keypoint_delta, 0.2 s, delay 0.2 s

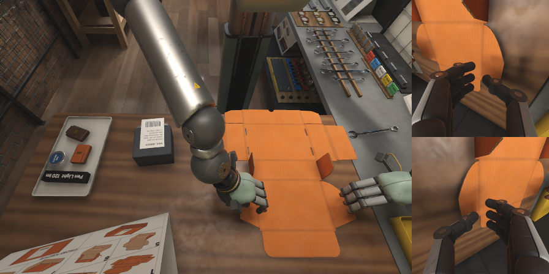R 131 542 118, 50 86 -12, 87 -49 8, 12, tips 0 -12 143, 23 18 147, 0 18 147, -23 18 147. L 417 542 119, -49 87 -12, 87 48 -7, 12, tips 0 12 142, 23 -18 146, 0 -18 146, -23 -18 146. Base. Camera 612, 1 86 52, 100 -2 0

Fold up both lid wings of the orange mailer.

R467525500495503499507496500t500493503i500500500m500500500r500500499 L531524499506504500492496501t500508502i500501500m500500500r500500500 B500500500
